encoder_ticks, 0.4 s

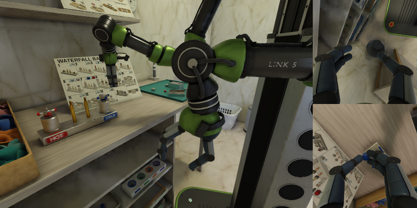R joints -21 17 99 -42 -107 -110, 547 -114 153, -1 0 -100, -43 90 1, 8, tips 0 -13 145, 12 12 146, -12 12 147. L joints 0 -44 136 0 -110 0, 210 221 52, 37 0 -93, -93 0 -37, 60, tips 0 39 145, 12 -38 146, -12 -38 146. Torso joints 688. Base. Camera 193 521 314, 21 -91 -36, -98 -22 -2
1807,2238,3178,1572,827,794,8,0,-13,145,12,12,146,-12,12,147,2050,1548,3591,2048,801,2043,60,0,39,145,12,-38,146,-12,-38,146,688,0,0,2048

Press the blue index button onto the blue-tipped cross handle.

1750,2291,3087,1603,906,767,0,0,-7,143,12,7,145,-12,6,145,2049,1548,3592,2048,801,2045,60,0,39,145,12,-39,147,-12,-39,147,688,0,0,2048
